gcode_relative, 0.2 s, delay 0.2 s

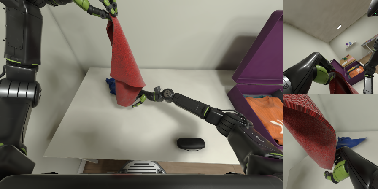R 462 61 132, -41 77 -48, 88 47 1, 34, tips 15 21 124, 21 70 126, 4 70 125, -13 69 122, -28 72 109. L 461 84 583, -5 -77 -64, 2 64 -77, 0, tips 16 -36 124, 21 -48 125, 3 -48 126, -12 -47 122, -28 -49 109. Base. Head 0 52. Camera 100 1 676, 61 0 -79, 0 -100 0

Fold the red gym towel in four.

T1 G91 G1 X0.0 Y0.0 Z0.0 A0.0 B0.0 C0.0 S19.9
T1 M100 (thumb) 0.1 2.3 0.0
T1 M100 (index) 0.0 -3.7 0.0
T1 M100 (middle) 0.0 -3.2 0.0
T1 M100 (ring) 0.0 -3.9 0.0
T1 M100 (little) 0.9 -4.2 0.0
